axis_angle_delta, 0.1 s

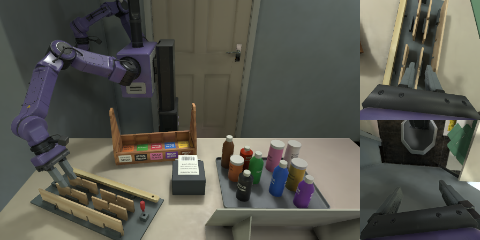R 338 51 294, 0 0 -100, -28 96 0, 94. L 164 749 100, -41 14 -90, 34 94 0, 29. Base. Camera -242 1291 640, 4 -87 -49, -100 -4 -1

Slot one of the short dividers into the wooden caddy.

right position: 0.0 0.0 0.0
left position: 0.0 0.1 -2.3; rotation: 0.12 0.70 -0.70 0.7
base: 0.0 0.0 0.0
